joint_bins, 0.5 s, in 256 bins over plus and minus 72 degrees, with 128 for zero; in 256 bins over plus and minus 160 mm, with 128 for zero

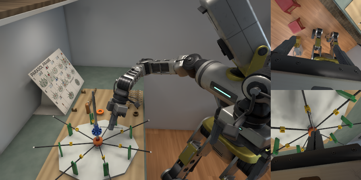R joints 47 62 -51 118 63 -73 -129, 463 -236 122, 42 21 -88, 0 97 23, 2. L joints 119 58 -82 129 123 -104 77, 282 198 322, 0 0 -100, 0 -100 0, 110. Torso joints 368. Base. Camera 650 372 701, -38 -77 -52, -90 43 3

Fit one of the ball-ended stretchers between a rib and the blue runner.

125 128 127 126 126 132 126 0 128 128 128 128 128 128 128 255 128 128 128 128
